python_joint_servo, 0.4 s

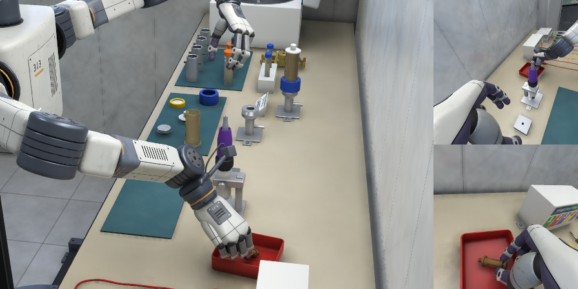R joints 104 44 -127 106 -135 62 -47, 616 -237 34, 24 24 -94, 71 -71 0, 4, tips 16 32 124, 16 57 125, 7 44 65, -10 42 58, -22 41 52. L joints 101 59 -80 101 117 -68 11, 511 174 287, -26 -32 -91, -77 64 0, 56, tips 16 -11 124, 24 -82 125, 6 -82 125, -10 -40 66, -21 -39 59. Torso joints 596. Camera 712 -1379 897, -12 87 -47, 99 15 2
right.servo_j([1.807, 0.769, -2.208, 1.853, -2.351, 1.083, -0.816])
right.gripper.move(0.004)
right.move_thumb(0.016, 0.032, 0.124)
right.move_index(0.016, 0.057, 0.125)
right.move_middle(0.007, 0.044, 0.065)
right.move_ring(-0.010, 0.042, 0.058)
right.move_little(-0.022, 0.041, 0.052)
left.servo_j([1.756, 1.037, -1.388, 1.760, 2.049, -1.195, 0.194])
left.gripper.move(0.056)
left.move_thumb(0.016, -0.011, 0.124)
left.move_index(0.024, -0.082, 0.125)
left.move_middle(0.006, -0.082, 0.125)
left.move_ring(-0.010, -0.040, 0.066)
left.move_little(-0.021, -0.039, 0.059)
torso.move(0.596)

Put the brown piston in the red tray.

right.servo_j([1.741, 0.800, -2.159, 1.858, -2.400, 1.100, -0.826])
right.gripper.move(0.000)
right.move_thumb(0.016, 0.038, 0.123)
right.move_index(0.017, 0.052, 0.124)
right.move_middle(0.007, 0.044, 0.066)
right.move_ring(-0.010, 0.042, 0.059)
right.move_little(-0.022, 0.041, 0.053)
left.servo_j([1.753, 1.039, -1.389, 1.763, 2.048, -1.191, 0.192])
left.move_ring(-0.010, -0.040, 0.065)
torso.move(0.598)
